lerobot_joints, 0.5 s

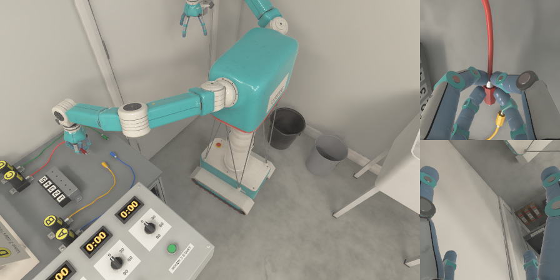R joints 120 42 -74 94 121 -96 -10, 392 -52 275, 0 0 -100, 0 100 0, 126, tips 0 -73 123, 72 0 123, 0 72 123, -72 0 123. L joints 80 92 -93 66 -78 73 -54, 445 681 59, 2 15 -99, 72 -69 -9, 12, tips 0 10 122, 11 0 122, 0 -15 123, -15 0 123. Torso joints 341. Base. Camera -315 883 982, 30 -49 -82, -82 -56 4
{"right_j1.pos": 119.6, "right_j2.pos": 42.0, "right_j3.pos": -74.4, "right_j4.pos": 94.1, "right_j5.pos": 120.5, "right_j6.pos": -96.0, "right_j7.pos": -9.8, "right_grip.pos": 100, "right_thumb_x.pos": 0.0, "right_thumb_y.pos": -72.6, "right_thumb_z.pos": 123.2, "right_index_x.pos": 72.4, "right_index_y.pos": 0.0, "right_index_z.pos": 123.3, "right_middle_x.pos": 0.0, "right_middle_y.pos": 72.4, "right_middle_z.pos": 123.3, "right_ring_x.pos": -72.4, "right_ring_y.pos": 0.0, "right_ring_z.pos": 123.3, "left_j1.pos": 79.6, "left_j2.pos": 91.7, "left_j3.pos": -92.9, "left_j4.pos": 66.4, "left_j5.pos": -77.8, "left_j6.pos": 73.1, "left_j7.pos": -53.7, "left_grip.pos": 9, "left_thumb_x.pos": 0.0, "left_thumb_y.pos": 10.0, "left_thumb_z.pos": 122.0, "left_index_x.pos": 10.9, "left_index_y.pos": 0.0, "left_index_z.pos": 122.1, "left_middle_x.pos": 0.0, "left_middle_y.pos": -15.0, "left_middle_z.pos": 122.7, "left_ring_x.pos": -14.6, "left_ring_y.pos": 0.0, "left_ring_z.pos": 122.6, "t1.pos": 341.3, "forward.pos": 0.0, "left.pos": 0.0, "turn_left.pos": 0.0}

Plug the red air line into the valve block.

{"right_j1.pos": 119.5, "right_j2.pos": 41.9, "right_j3.pos": -74.4, "right_j4.pos": 94.1, "right_j5.pos": 120.5, "right_j6.pos": -96.0, "right_j7.pos": -9.8, "right_grip.pos": 100, "right_thumb_x.pos": 0.0, "right_thumb_y.pos": -72.5, "right_thumb_z.pos": 123.2, "right_index_x.pos": 72.3, "right_index_y.pos": 0.0, "right_index_z.pos": 123.3, "right_middle_x.pos": 0.0, "right_middle_y.pos": 72.3, "right_middle_z.pos": 123.3, "right_ring_x.pos": -72.3, "right_ring_y.pos": 0.0, "right_ring_z.pos": 123.3, "left_j1.pos": 80.9, "left_j2.pos": 102.5, "left_j3.pos": -93.4, "left_j4.pos": 88.6, "left_j5.pos": -106.0, "left_j6.pos": 60.6, "left_j7.pos": -8.4, "left_grip.pos": 0, "left_thumb_x.pos": 0.0, "left_thumb_y.pos": -9.9, "left_thumb_z.pos": 108.7, "left_index_x.pos": -17.0, "left_index_y.pos": 0.0, "left_index_z.pos": 100.9, "left_middle_x.pos": 0.0, "left_middle_y.pos": 15.4, "left_middle_z.pos": 101.2, "left_ring_x.pos": 15.2, "left_ring_y.pos": 0.0, "left_ring_z.pos": 101.3, "t1.pos": 341.3, "forward.pos": 0.0, "left.pos": 0.0, "turn_left.pos": 0.0}
